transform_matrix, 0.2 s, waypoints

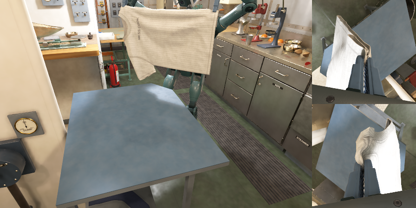R 457 -309 1381, 39 0 -92, -92 -1 -39, 4. L 449 312 1382, 40 0 -92, 92 0 40, 4. Base. Camera 1637 597 1490, -75 -42 -52, -49 87 0
right matrix: 0.010 -0.923 0.386 0.457 -1.000 -0.010 0.001 -0.309 0.003 -0.386 -0.923 1.381; gripper: 0.004
left matrix: -0.004 0.918 0.397 0.449 1.000 0.004 -0.001 0.312 -0.003 0.397 -0.918 1.382; gripper: 0.004
base: 0.000 0.000 0.000

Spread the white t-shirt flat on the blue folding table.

right matrix: 0.009 -0.923 0.386 0.457 -1.000 -0.010 0.001 -0.310 0.003 -0.386 -0.923 1.382; gripper: 0.006
left matrix: -0.002 0.918 0.397 0.449 1.000 0.002 0.000 0.312 0.000 0.397 -0.918 1.382; gripper: 0.000
base: -0.002 0.017 -0.025
